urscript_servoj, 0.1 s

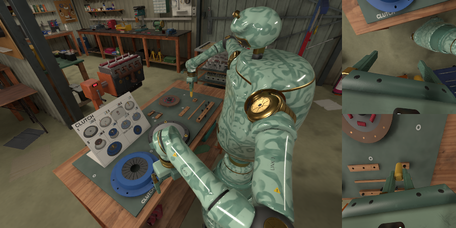R joints 22 98 -43 111 109 -75 54, 312 -507 131, 0 0 -100, -27 -96 0, 20. L joints 48 75 -44 127 124 -121 36, 344 351 207, 0 1 -100, -79 -62 0, 110. Torso joints 417. Base. Camera 266 664 750, 16 -79 -59, -99 -15 -7
servoj([0.3754, 1.7108, -0.7519, 1.9344, 1.9055, -1.3131, 0.9414]) # right
rq_move(208) # right
servoj([0.8421, 1.3153, -0.7685, 2.2176, 2.1620, -2.1100, 0.6330]) # left
rq_move(0) # left
set_torso([0.417])
set_base([0.000, 0.000, 0.0000])

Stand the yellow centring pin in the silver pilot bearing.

servoj([0.3851, 1.5985, -0.6500, 2.0249, 1.8806, -1.5010, 1.1710]) # right
rq_move(255) # right
set_base([0.000, 0.000, 0.0003])
